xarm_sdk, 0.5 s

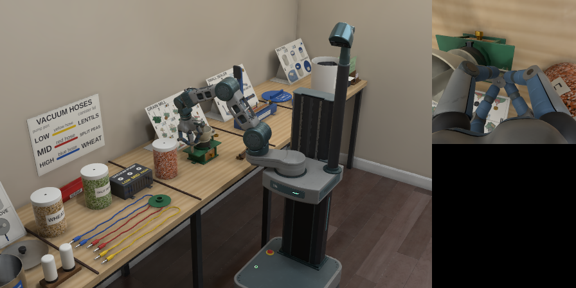R 119 -571 138, -22 -2 -98, 75 -64 -16, 18, tips 0 -25 157, 13 0 155, 0 13 156, -25 0 156. Base. Camera 1881 920 1280, -71 -54 -45, -60 80 -1
arm.set_servo_cartesian([118.6, -571.1, 137.9, -170.8, 8.7, 51.2])
arm.set_gripper_position(96)
arm.move_thumb(0.0, -24.5, 156.6)
arm.move_index(12.6, 0.0, 155.3)
arm.move_middle(0.0, 12.6, 156.1)
arm.move_ring(-25.0, 0.0, 156.3)
base.move(0.0, 0.0, 0.0)

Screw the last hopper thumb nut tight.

arm.set_servo_cartesian([117.4, -574.0, 139.7, -170.8, 9.0, 29.0])
arm.set_gripper_position(15)
arm.move_thumb(0.0, -0.5, 143.6)
arm.move_index(-16.4, 0.0, 134.3)
arm.move_middle(0.0, -18.4, 133.1)
arm.move_ring(9.0, 0.0, 136.3)
base.move(0.1, 0.0, 0.0)
